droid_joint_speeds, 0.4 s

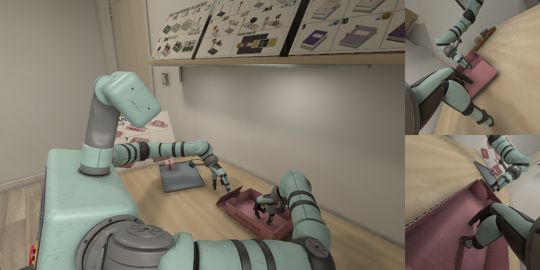R joints 84 45 -59 74 130 -82 -34, 601 -80 773, 0 -1 -100, -11 99 -1, 18, tips 13 16 104, 14 56 104, 5 36 62. L joints 68 58 -45 89 133 -67 -38, 579 127 792, 3 -29 -96, -10 95 -29, 56, tips 13 11 103, 13 -79 106, 5 -37 62. Torso joints 113. Base. Camera 74 -505 1314, 51 79 -32, 84 -55 -2

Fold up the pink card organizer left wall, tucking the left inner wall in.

[0.00, 0.00, 0.00, 0.00, 0.00, 0.00, 0.00, 0.78, 0.000, -0.005, 0.002, -0.003, 0.023, -0.001, 0.000, 0.000, 0.000, 0.00, 0.00, 0.00, 0.00, 0.00, 0.00, 0.00, 0.30, 0.000, 0.000, 0.000, 0.003, 0.002, 0.001, 0.000, 0.000, 0.000, 0.000, 0.000, 0.000, 0.000]
